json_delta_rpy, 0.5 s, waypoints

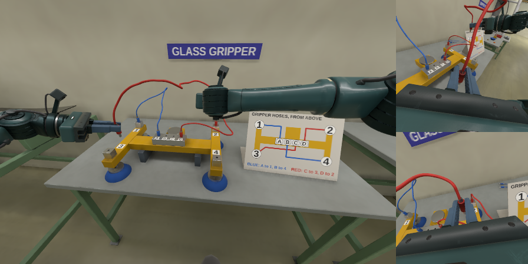R 621 -9 354, 95 1 -32, 0 -100 -1, 15. L 475 306 309, 48 -83 -27, -87 -50 0, 15. Base. Camera 118 7 523, 85 7 -52, 8 -100 0

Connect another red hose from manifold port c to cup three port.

{"right": {"position": {"x": 0.4, "y": -0.1, "z": -0.2}, "rotation": {"roll": 0.0, "pitch": 0.1, "yaw": 0.1}, "grip": 0.00}, "left": {"position": {"x": 0.3, "y": 0.0, "z": -0.1}, "grip": 0.00}, "base": {"forward": -18.0, "left": 71.9, "turn_left": 0.0}}
